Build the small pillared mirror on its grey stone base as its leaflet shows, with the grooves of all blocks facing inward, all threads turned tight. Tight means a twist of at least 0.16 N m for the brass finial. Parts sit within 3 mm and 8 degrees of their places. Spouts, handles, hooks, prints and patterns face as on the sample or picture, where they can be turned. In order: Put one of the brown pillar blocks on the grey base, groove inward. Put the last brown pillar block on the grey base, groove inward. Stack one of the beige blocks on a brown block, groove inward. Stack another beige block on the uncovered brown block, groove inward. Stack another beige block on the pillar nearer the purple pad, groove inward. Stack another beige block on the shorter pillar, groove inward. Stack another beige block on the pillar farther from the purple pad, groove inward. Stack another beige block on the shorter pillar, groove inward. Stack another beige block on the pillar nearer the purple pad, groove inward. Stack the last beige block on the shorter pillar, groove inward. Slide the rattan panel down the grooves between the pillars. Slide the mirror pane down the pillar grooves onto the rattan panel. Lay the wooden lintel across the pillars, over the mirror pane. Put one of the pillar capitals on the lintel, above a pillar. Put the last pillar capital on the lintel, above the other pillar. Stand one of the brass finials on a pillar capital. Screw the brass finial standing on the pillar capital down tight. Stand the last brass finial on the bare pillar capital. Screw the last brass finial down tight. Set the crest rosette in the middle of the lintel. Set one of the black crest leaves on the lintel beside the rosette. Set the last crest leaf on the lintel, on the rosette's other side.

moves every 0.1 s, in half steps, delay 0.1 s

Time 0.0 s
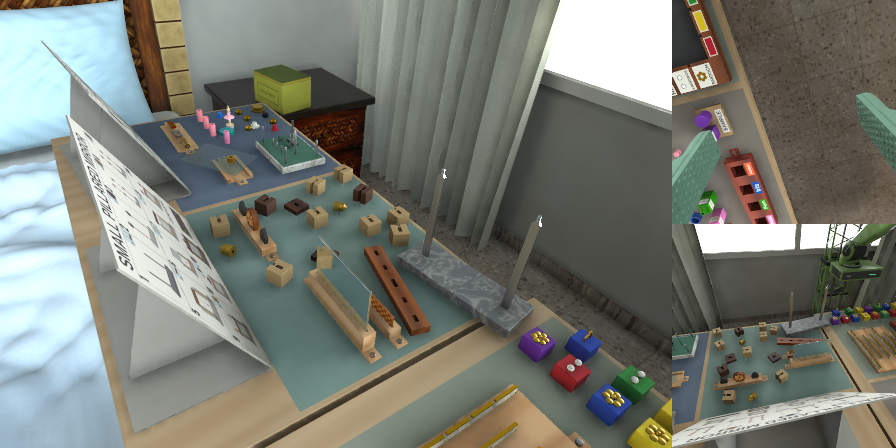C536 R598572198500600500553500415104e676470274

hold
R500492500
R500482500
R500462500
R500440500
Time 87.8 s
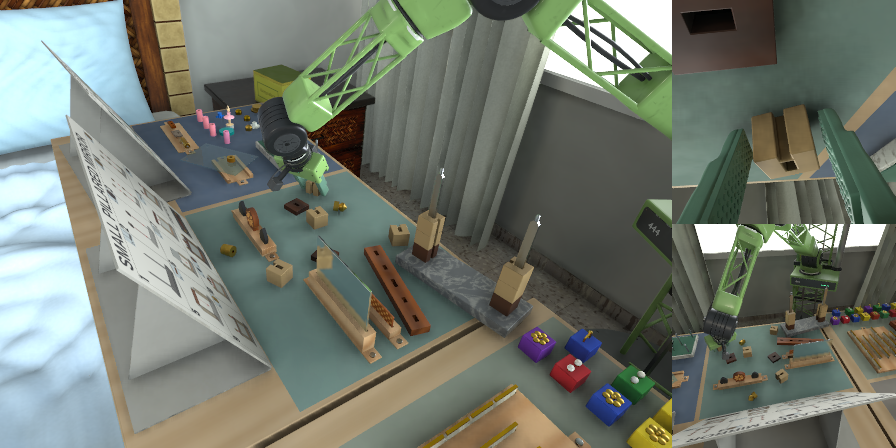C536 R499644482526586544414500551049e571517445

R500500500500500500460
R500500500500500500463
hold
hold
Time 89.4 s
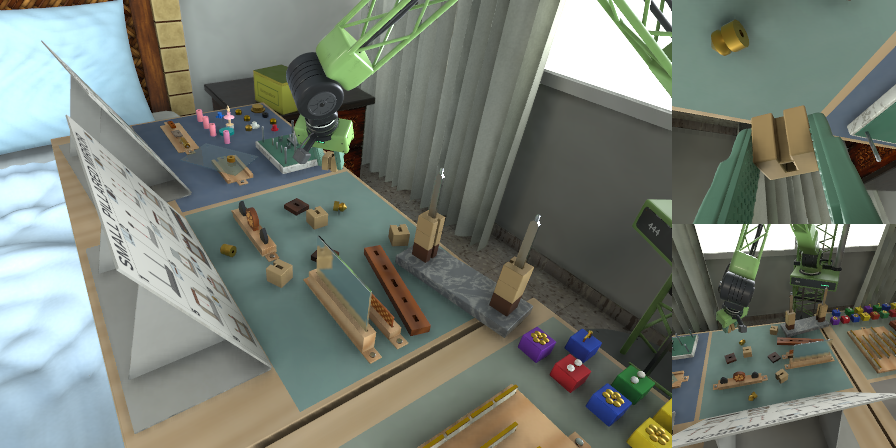C536 R511619468511589544403500526034e592487436

R549456443494466500500
R547458443496466500500
R549454445496464500500
R549456443498464500500
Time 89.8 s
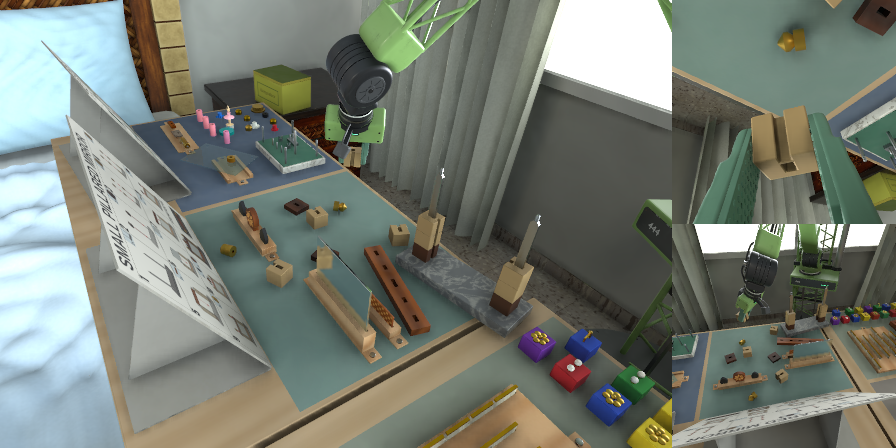C536 R521609455499591542400500498034e606472429

R549458445500466500500
R549456443500466500500
R549456445502466500500
R551456445504466500500
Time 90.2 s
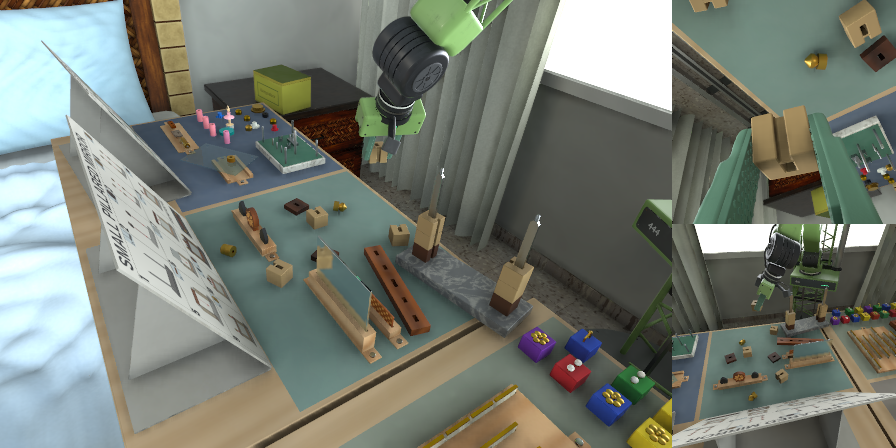C536 R532599443487590541404500472034e622460423

R549460443504466500500
R549462443504464502500
R549464443506466504500
R551466443506468504500
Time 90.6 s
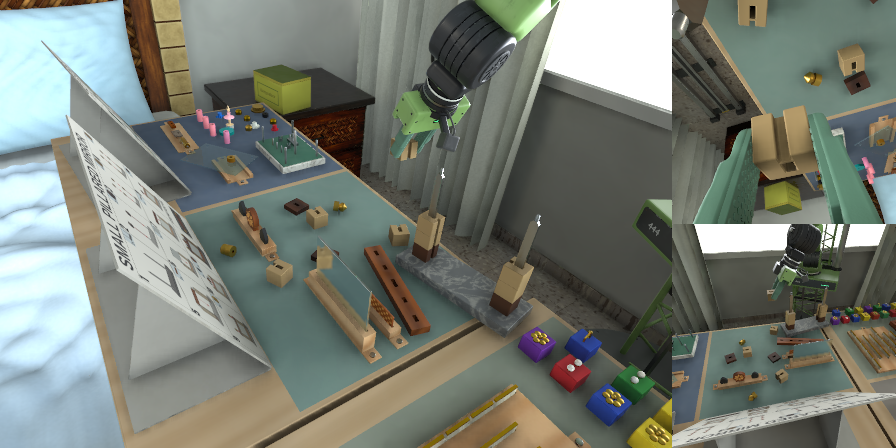C536 R543590430475588540415500447034e638450417

R551472441506470504500
R549480443506476504500
R537490457504488502500
R524498474500496500500
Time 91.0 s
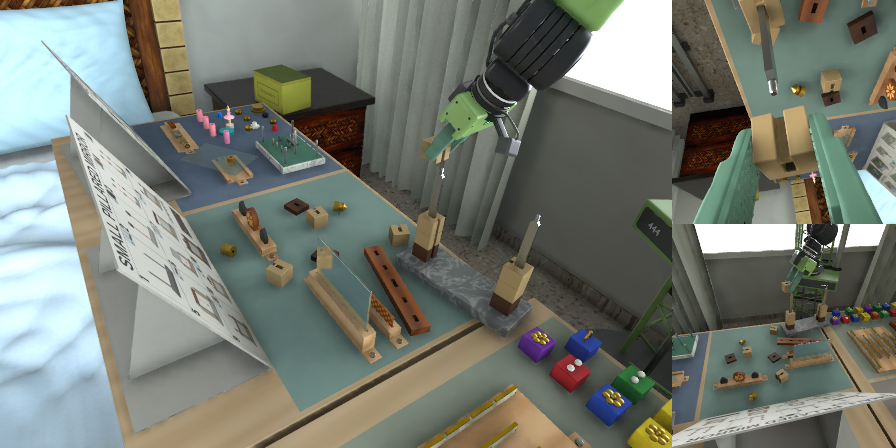C536 R553586420466586539425500434034e648445414

R512500488
R504500496
hold
hold
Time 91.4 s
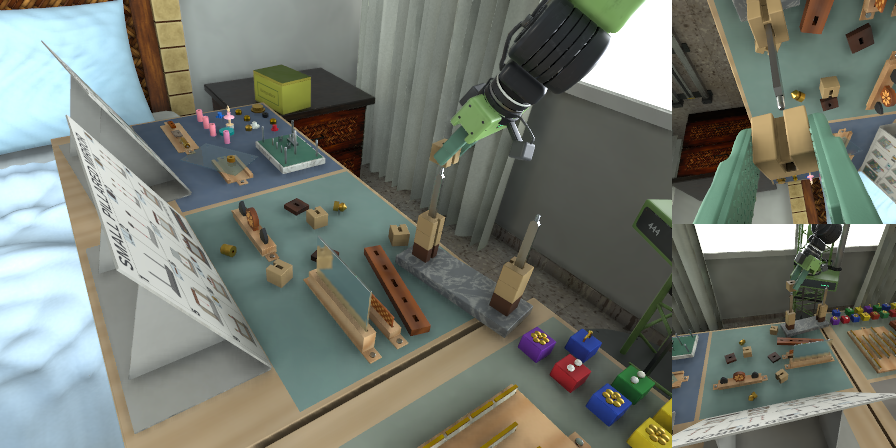C536 R555586417466586538426500433034e651444412

hold
R500504500
R500510500
R498512500
R498510498
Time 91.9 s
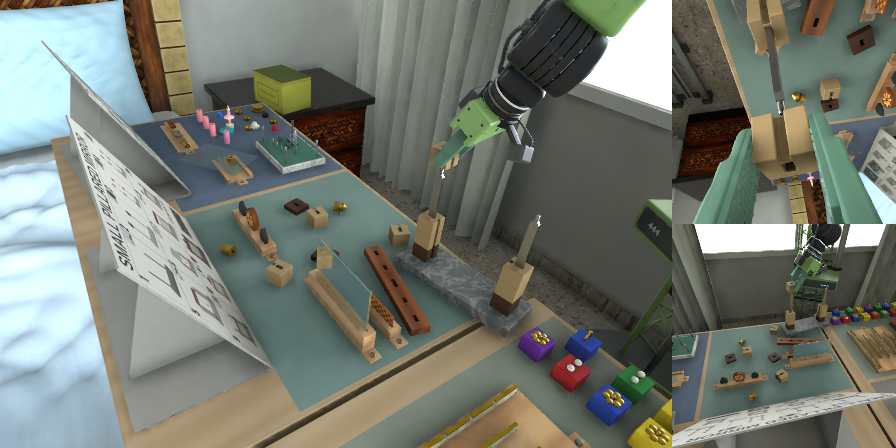C536 R555588417466586538426500433034e649445412

R500510498502498500500
R500512500
R500510500500500500500
hold
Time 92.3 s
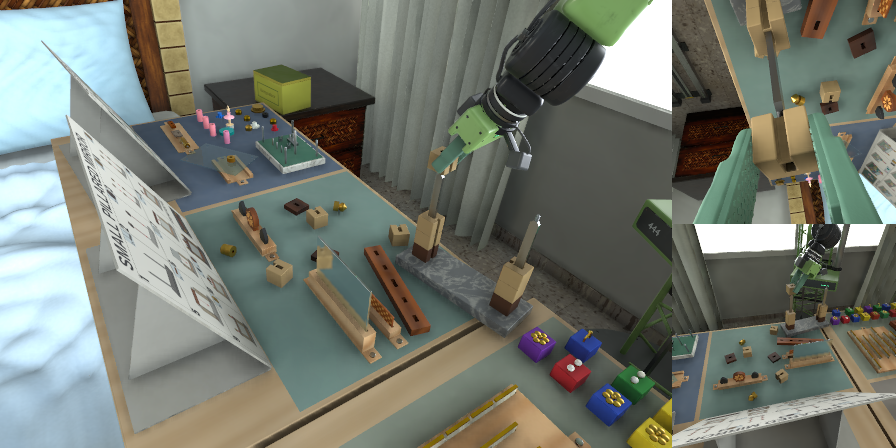C536 R555590417465585539426501432034e648446411

hold
hold
R500510502
R500520502
R500532500
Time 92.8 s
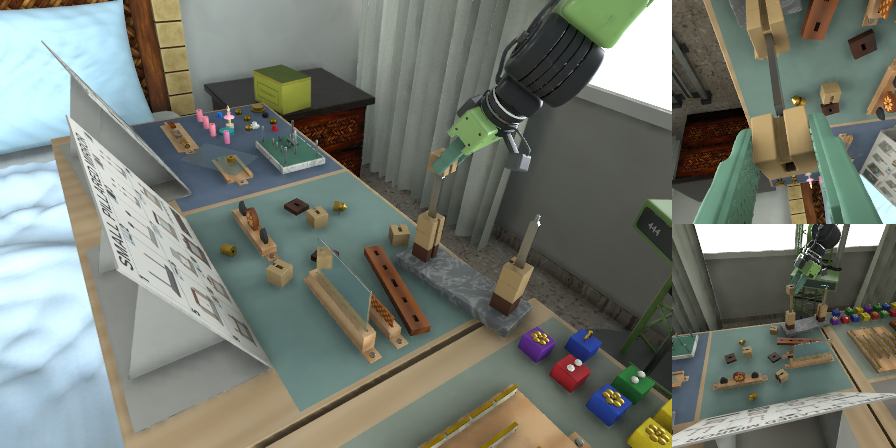C536 R555591417465586538426500433034e646447411

R502540500
R500556500500500502500
R500570500
R500570500
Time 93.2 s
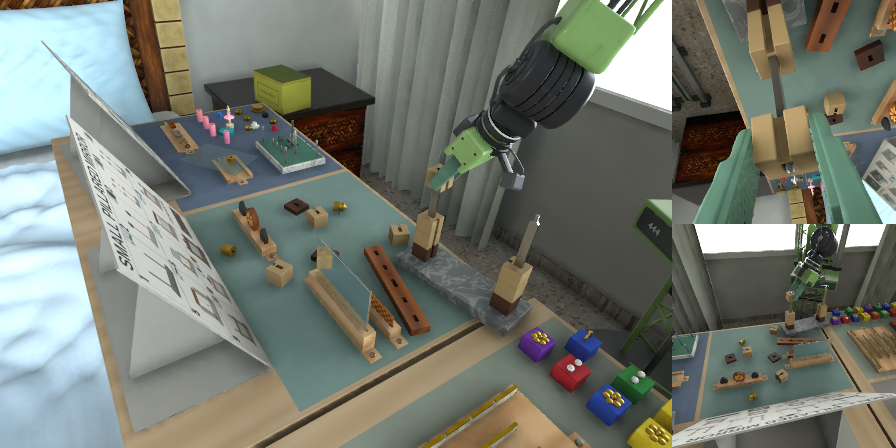C536 R555602417465585538426500433034e637452408

R500562500
R500544500
R500526500
hold
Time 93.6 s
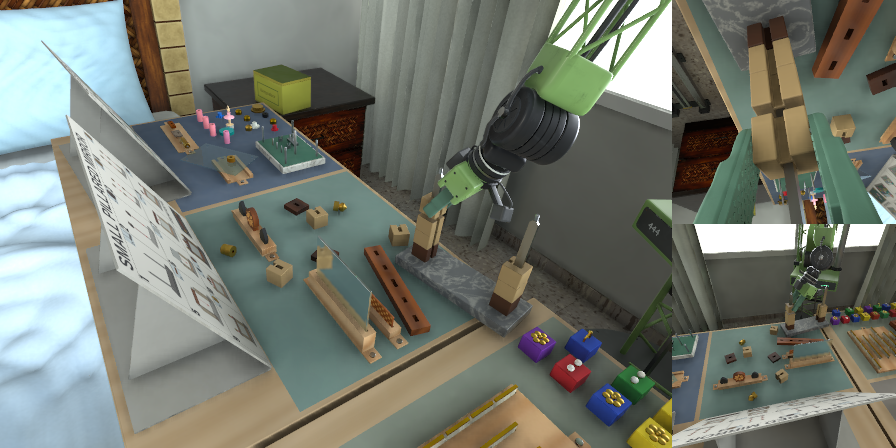C536 R555614417465585538426500433034e629457406

R500502500
hold
hold
R500500500500500500514
hold
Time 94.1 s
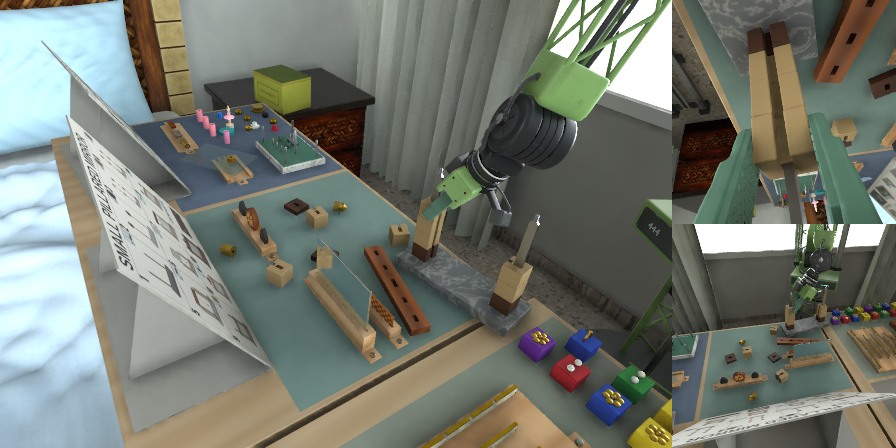C536 R555615417465585538426500433035e628458406

hold
hold
hold
hold
R504488494
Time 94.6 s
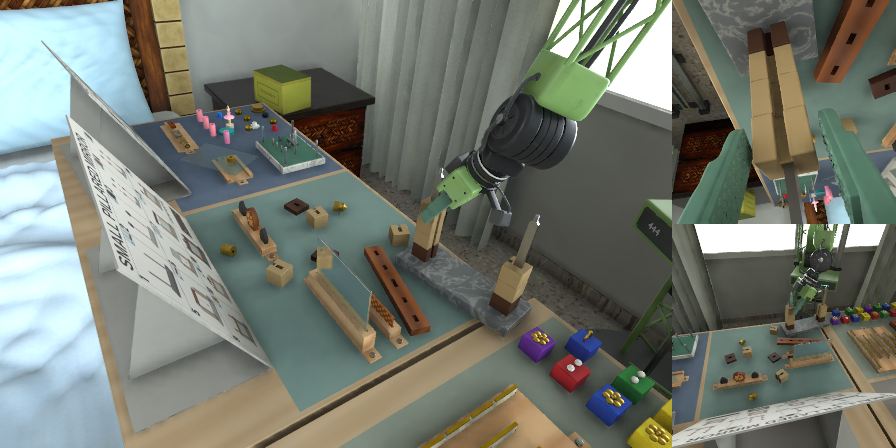C536 R555615417465585538426500433049e628458406

R510474488
R518460482
R520452476500498498500
R512446464496488496500
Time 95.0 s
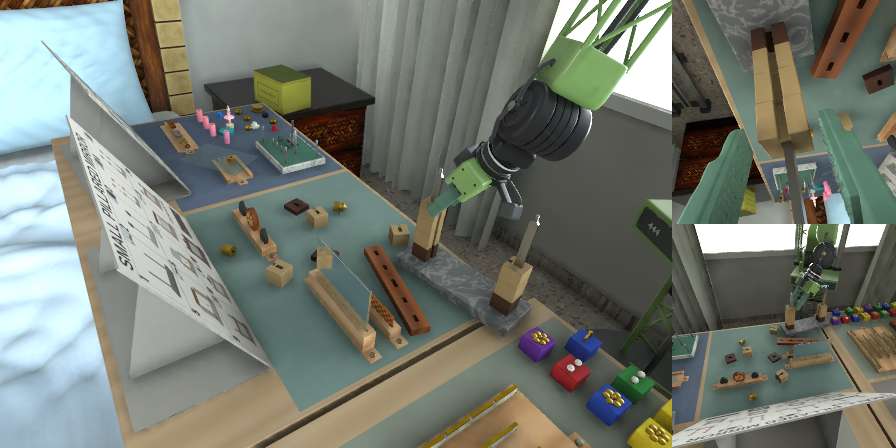C536 R558607413465586538426500432049e637453406

R499452456492478494500
R485474456492472490500
R469496458492468490500
R462512465492466490500
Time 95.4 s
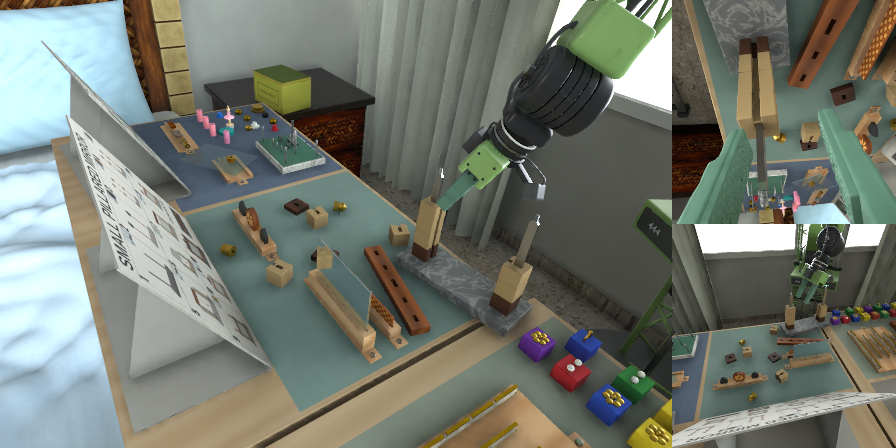C536 R555600404464590526442500419049e642449407

R460518471494466490500
R460522475496466492500
R460524479496466492500
R464522482496468494500
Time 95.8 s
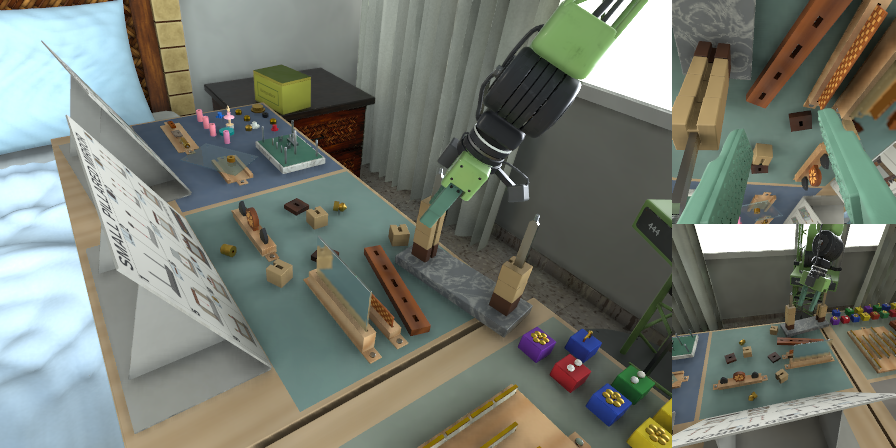C536 R547605398465593514464500407049e635453407

R462522485498470494500
R464524488500470496500
R464522492498470496500
R466520494498472496500
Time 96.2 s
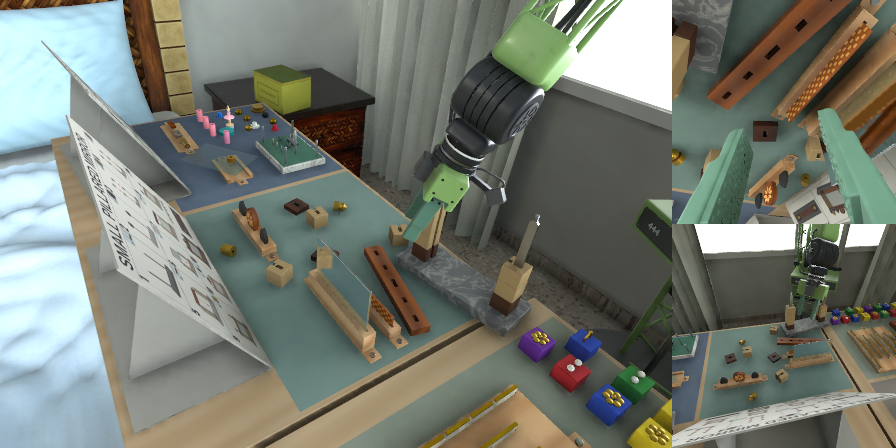C536 R539610395467594505486500401049e627458408

R464520494500474498500
R466520498500474500500
R466520502500474500500
R466518502500474500500
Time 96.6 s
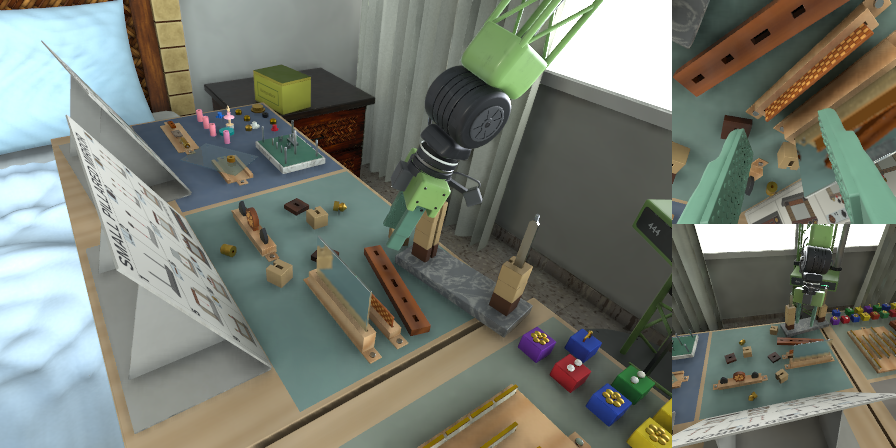C536 R531614395468595498506500400049e620463410

R468518502500474500500
R466518506500476502500
R466518508500476502500
R470516510500476502500
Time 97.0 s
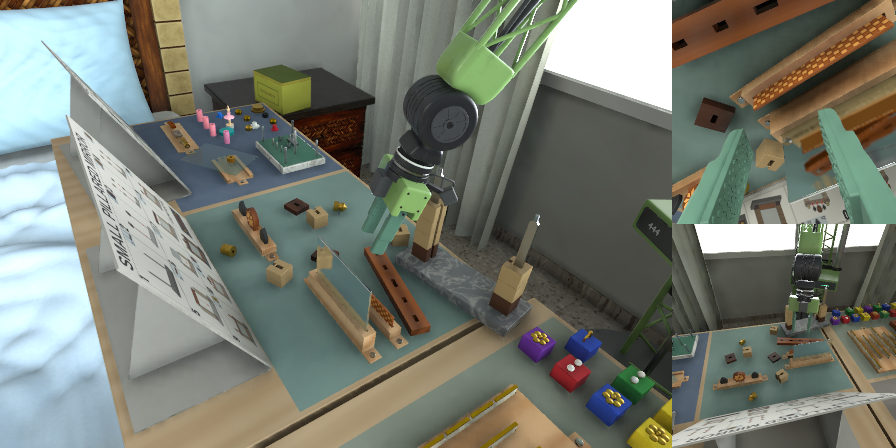C536 R523618396468595492524500403049e614467413

R470516510498476502500
R470516512498476504500
R468516512498476504500
R468516512498476504500
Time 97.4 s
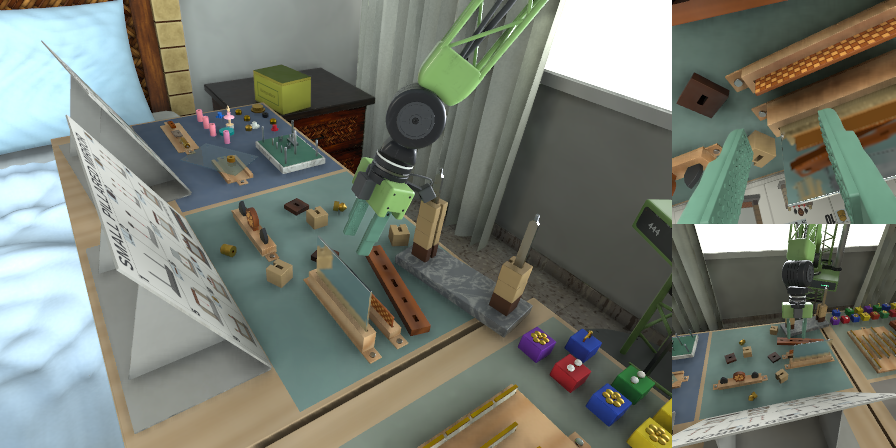C536 R517622399468594485541500409049e608472417

R468516514498474504500
R466516514498472506500
R462518515496472506500
R458518517494470508500
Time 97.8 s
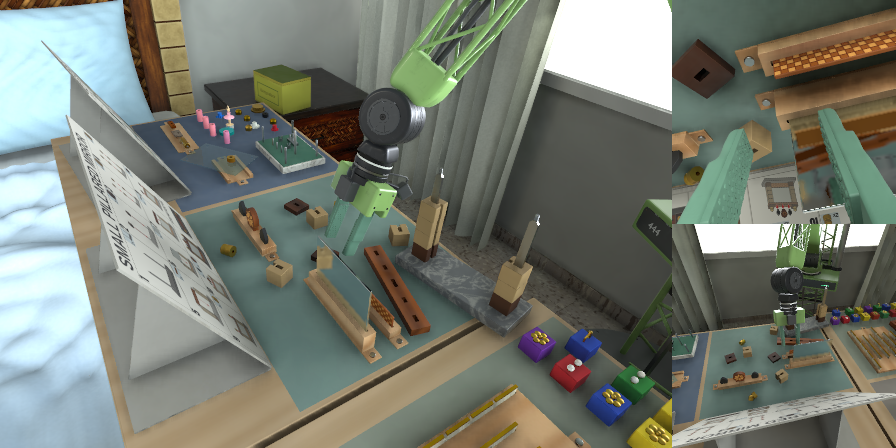C536 R509626402469592477559500419049e601477422

R456520517494468508500
R454520515492466508500
R452518511490466508500
R446518511490470508500
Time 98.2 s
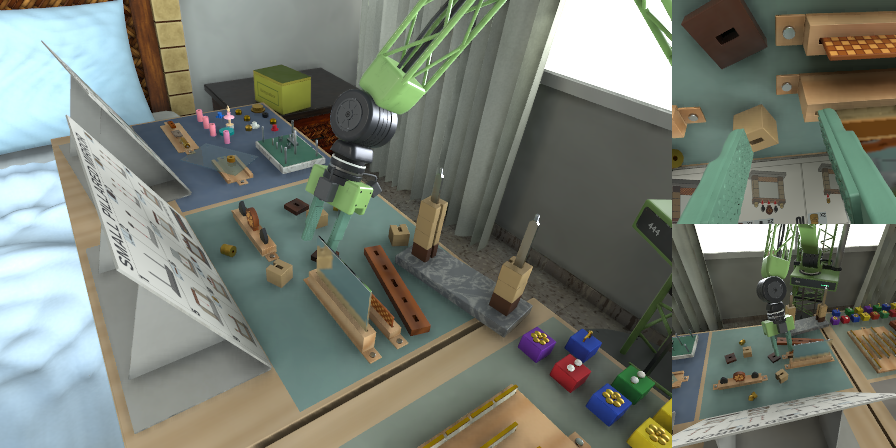C536 R499630405471589464577500436049e593486429

R442520507490474508500
R450514503494484506500
R466508500498492502500
R484502496
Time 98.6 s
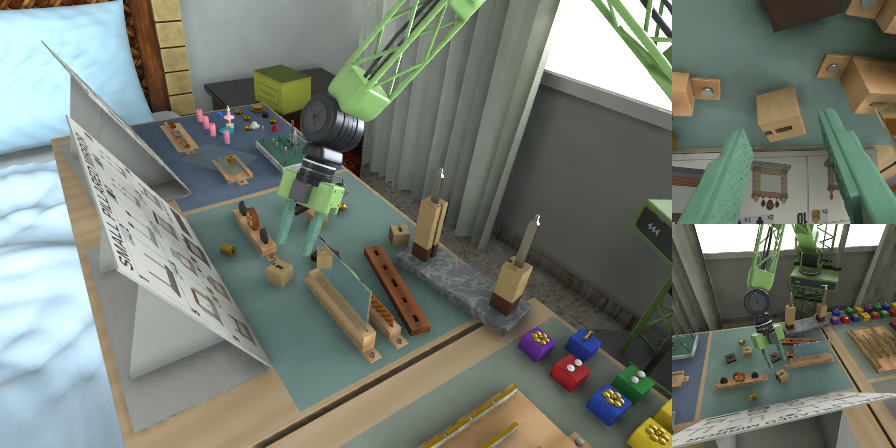C536 R489633406473586457585500447049e586494432

hold
R500498500
hold
R500502500
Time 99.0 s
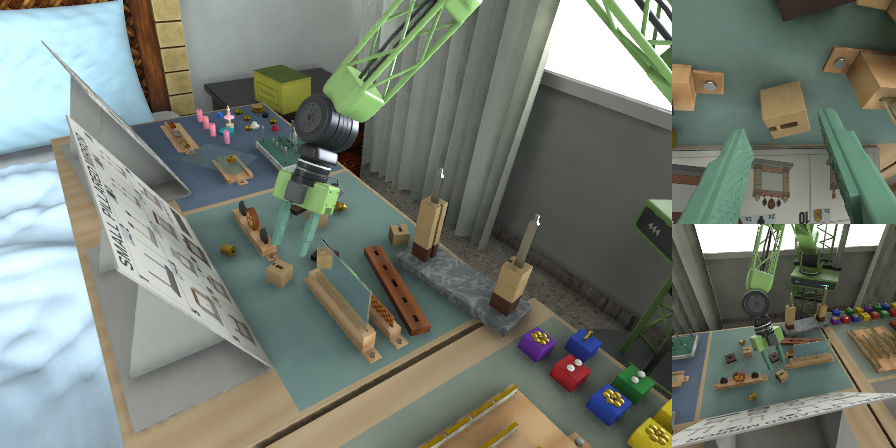C536 R488633406473586456585500448049e585495432

R498508496
R494516490
R490528486
R490534482
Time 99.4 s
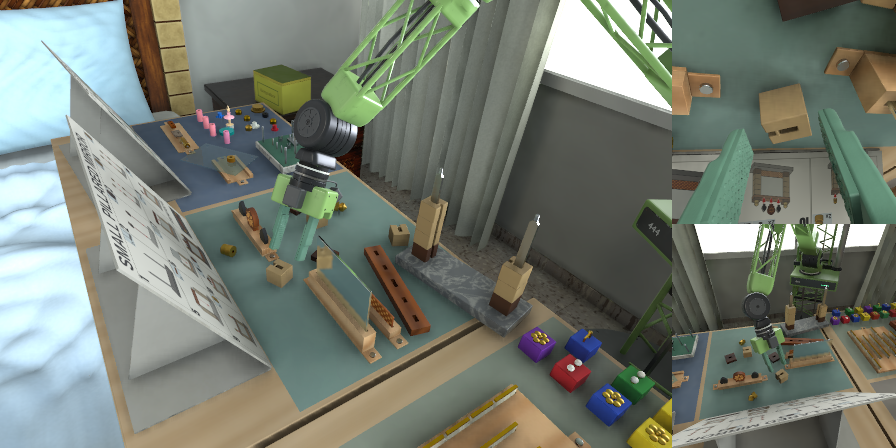C536 R487636404473586456585500448049e583498431

R490534484500502500500
R492526486
R494520490
R496516492
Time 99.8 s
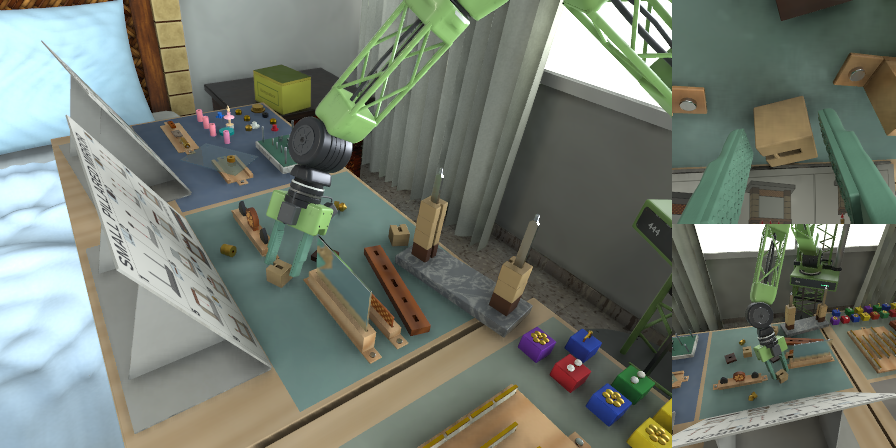C536 R485642401473586456585500447049e580502430

R498508496
hold
R500500500
hold
R500500500500500500460
R500500500500500500460
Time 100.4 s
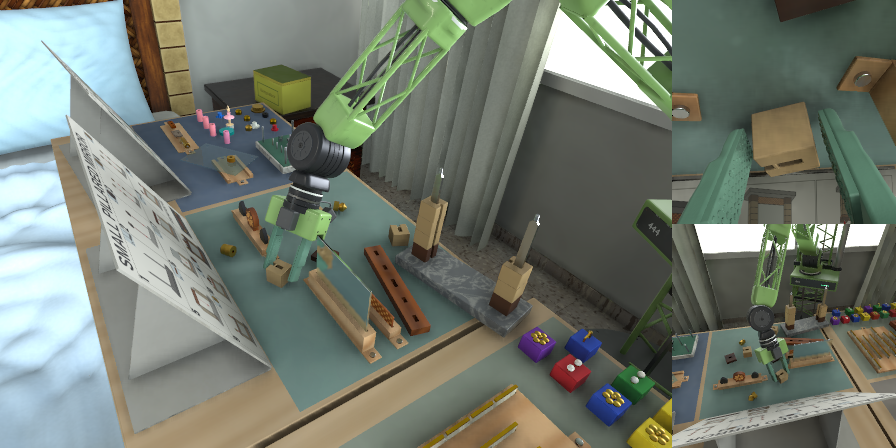C536 R484644400473586457585500447049e579503429

R500500500500500500460
R500500500500500500460
hold
hold
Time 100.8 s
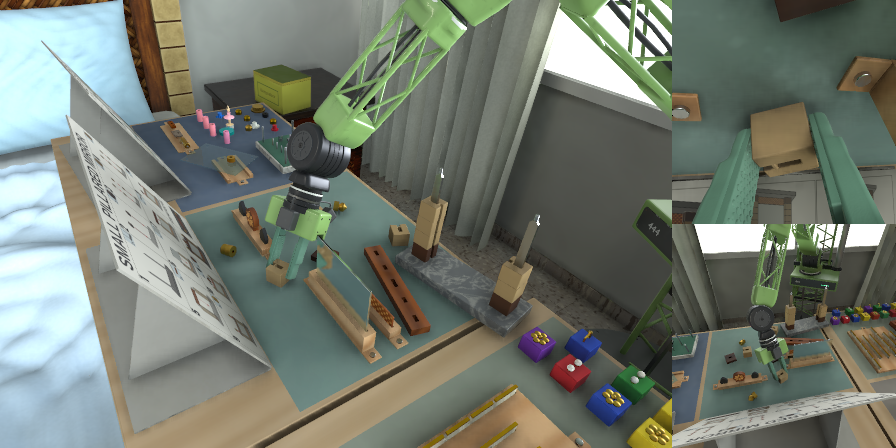C536 R484644400473586457585500447035e579503429

hold
hold
R500486500
R500468500
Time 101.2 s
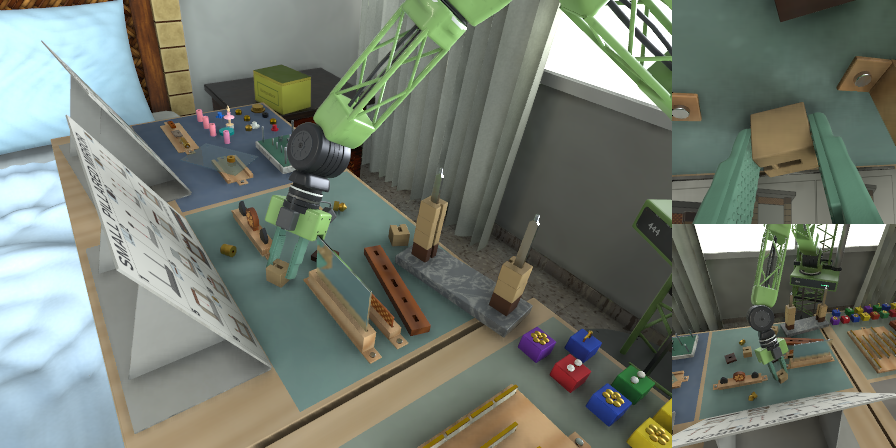C536 R484644400473586457585500447035e579503429

R502444500
R504426500
R514406498500502500500
R524398496500504500500
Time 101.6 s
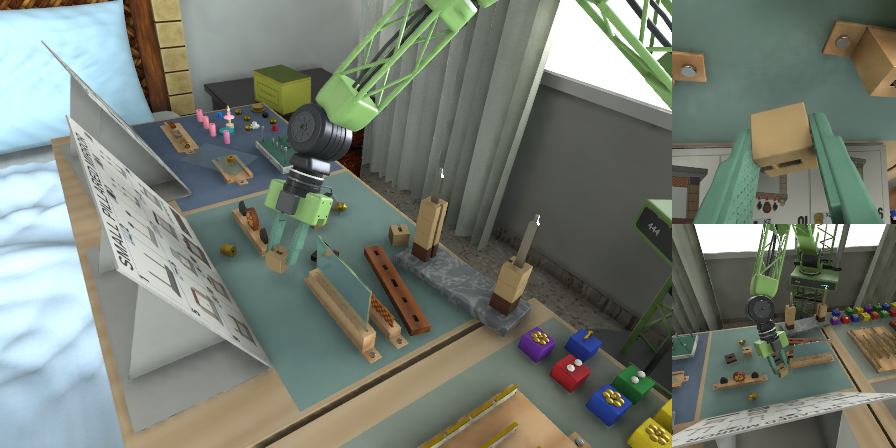C536 R485630400473586457585500447035e587493429

R542402493500506500500
R556410491500508500500
R570420487500508500500
R582430485500506498500
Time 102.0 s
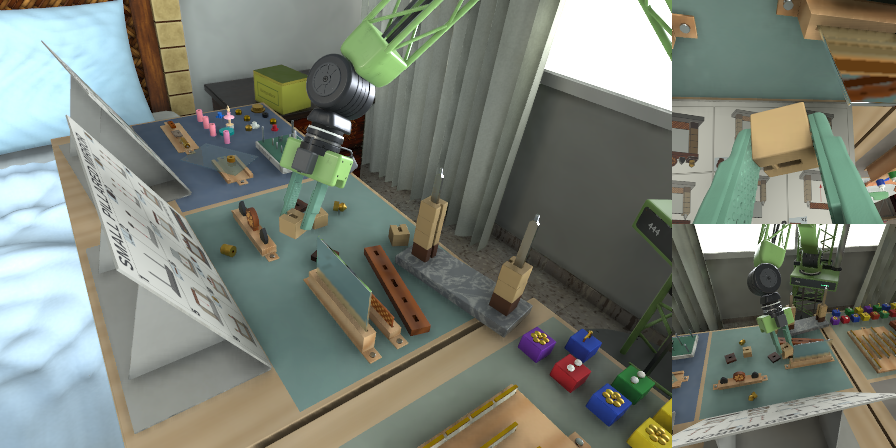C536 R495609399470586458582501442035e603475427

R590442485500506498500
R594450485500508498500
R598458483500508498500
R600466483500508500500
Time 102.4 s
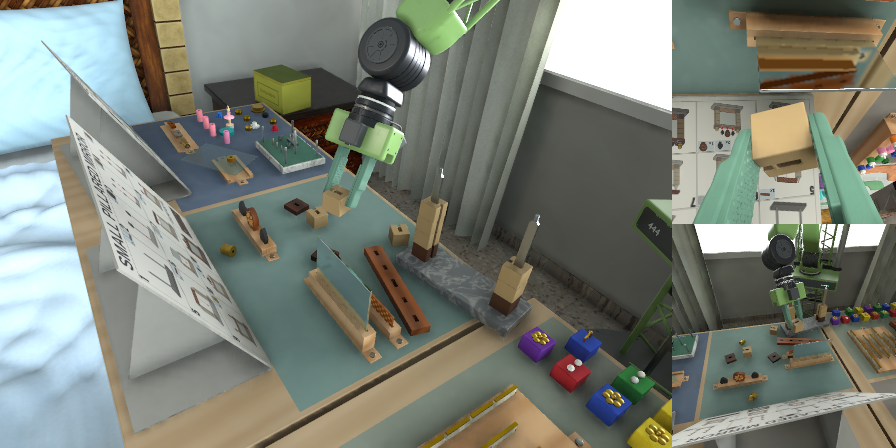C536 R515596395468586460578500438035e621460425

R602470483500508500500
R604472483500506498500
R604474481500506498500
R604478481500508498500
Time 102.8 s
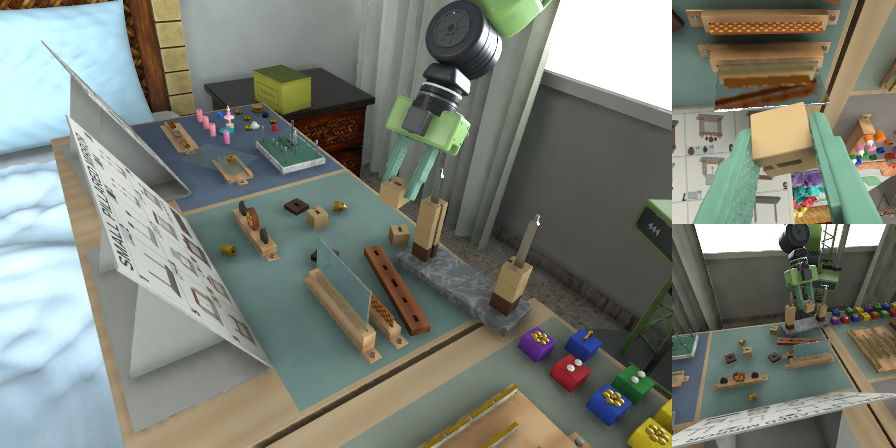C536 R538590391465586462574500433035e640449422

R604480481500508500500
R606484481500506500500
R606488483500506498500
R604492483500506498500
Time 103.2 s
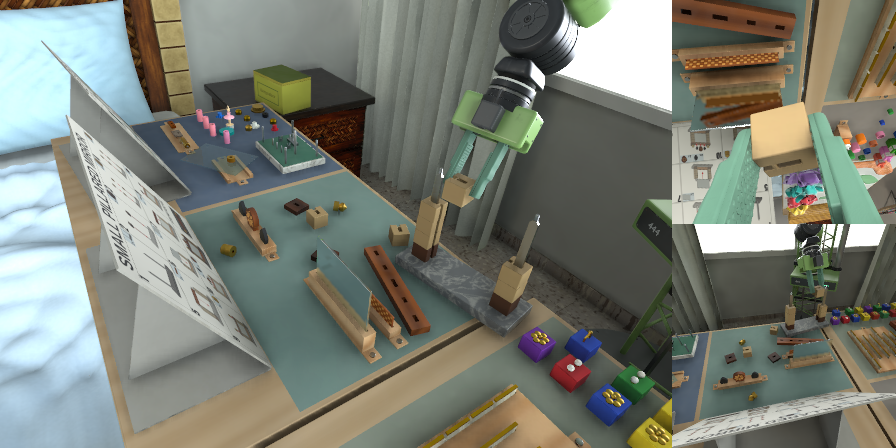C536 R561586387463586464570500429035e658440420

R598498483500506500500
R590504483500504500500
R566506487
R540506493
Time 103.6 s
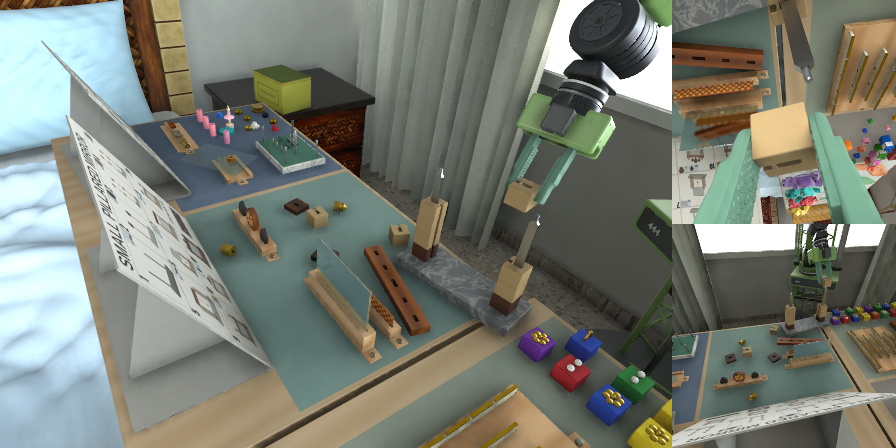C536 R582585383461586466567501426035e671436419

R518506498
hold
R500500500
hold
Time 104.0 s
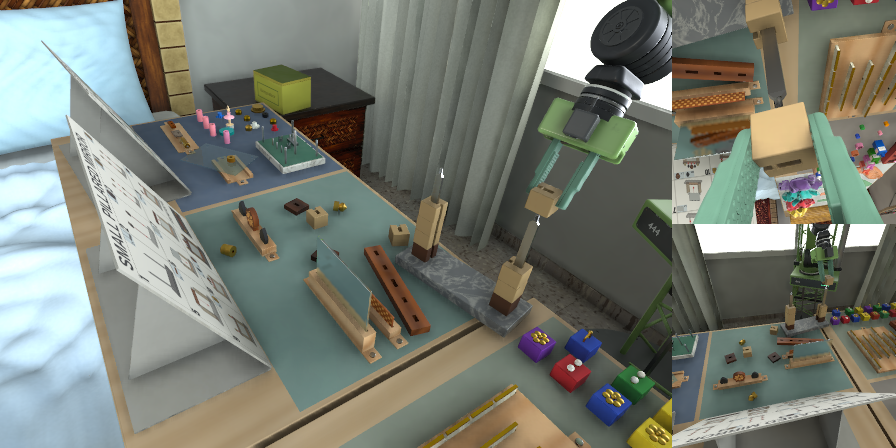C536 R585586383462586465567500426035e672436419

R500500500
R500504500
R498508500
R498510500
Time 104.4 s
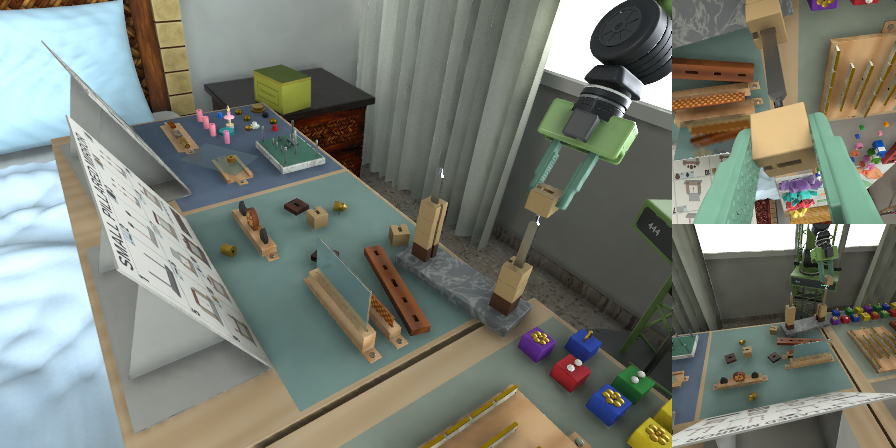C536 R585587383462586465567500426035e671436419

R498512500
R500510500
R500510500
R500508500
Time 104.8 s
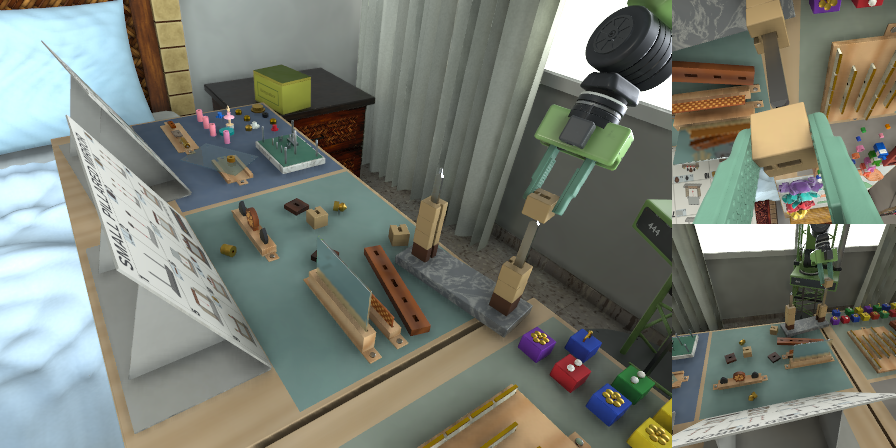C536 R585589383462586465567500426035e669437418

hold
hold
hold
R500504500
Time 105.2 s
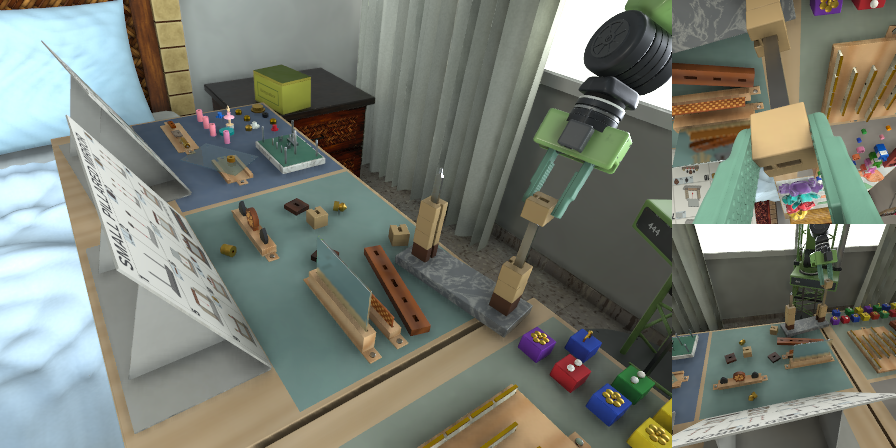C536 R585590383462586465567500426035e668437418

R500510500
R500520500
R500528502
R500538502
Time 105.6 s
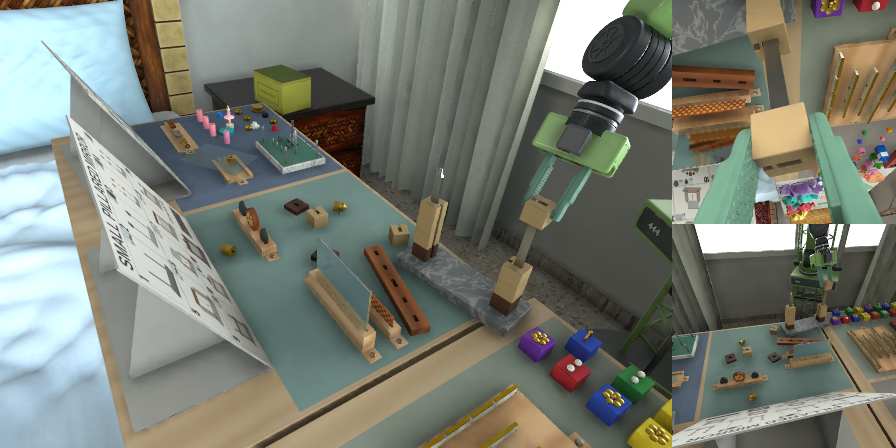C536 R585593383462586465567500426035e664439417

R500546500
R500556498
R500562500
R500558500500502500500
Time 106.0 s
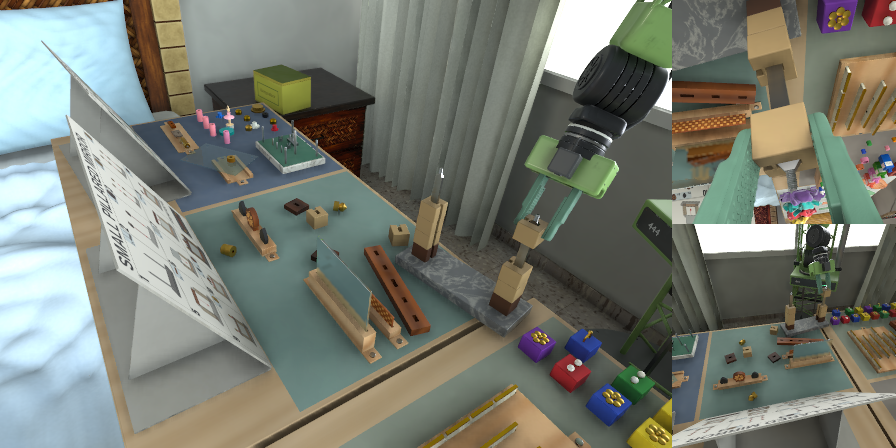C536 R585602383462586465567500426035e655442415

R500550500
R502534500
R500520500
R502508500
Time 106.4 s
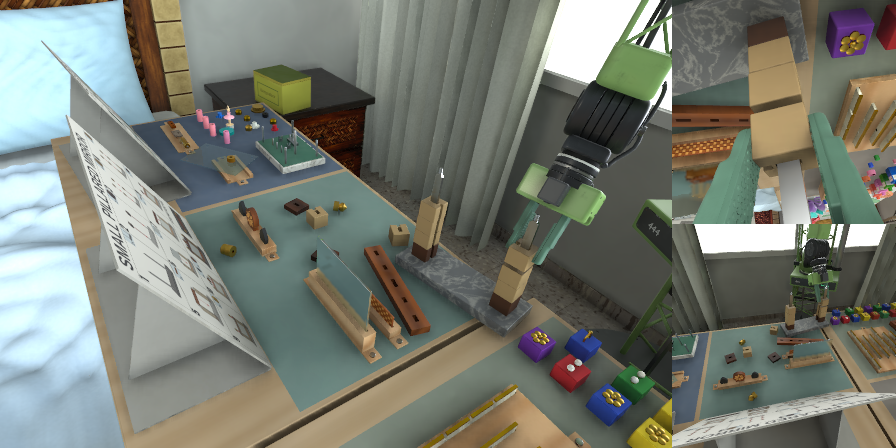C536 R585613383462586466567500426035e643448412

hold
hold
hold
hold
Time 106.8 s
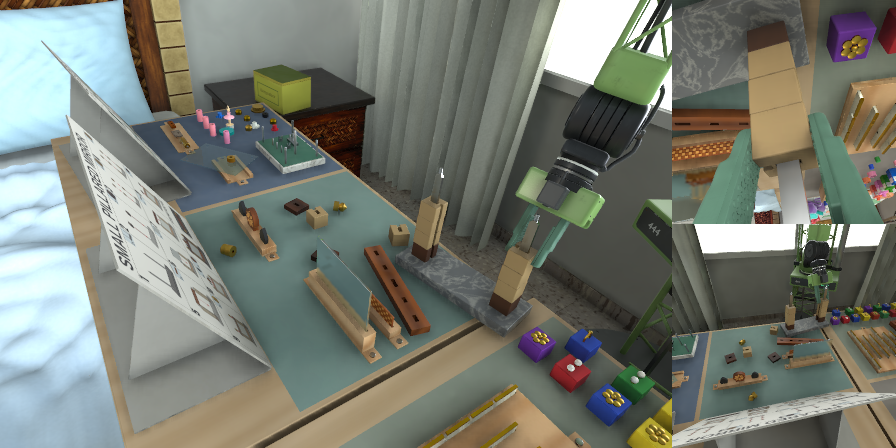C536 R585614383462586466567500426035e641449412

hold
hold
hold
R500500500500500500514
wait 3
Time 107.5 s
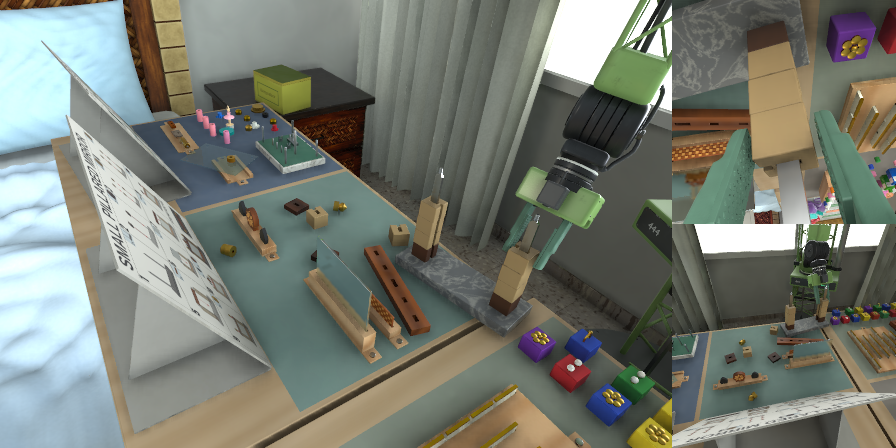C536 R585614383462586466567500426049e641449412

hold
hold
R504488504
R510476510
R518460518
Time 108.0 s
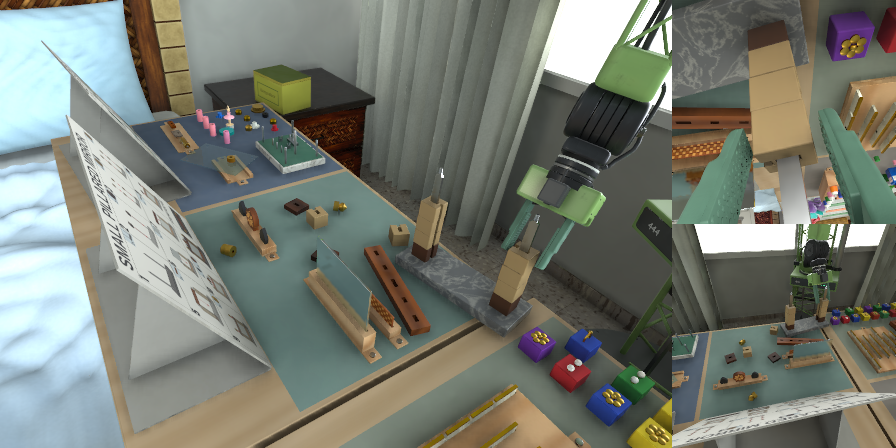C536 R586613383462586466567500426049e643448412

R518456528
R515470550
R503496572
R491520590
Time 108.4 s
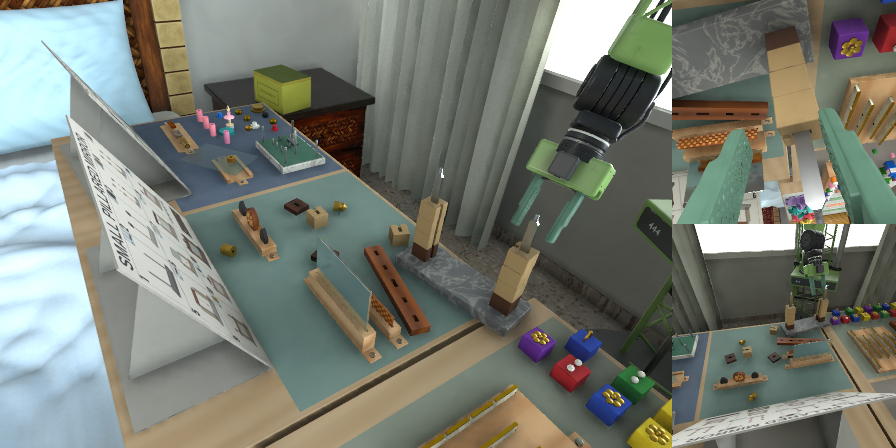C536 R589606394462586466567500426049e652443421

R483536596
R471546590500498498500
R463544580502494498500
R463536563504484498500
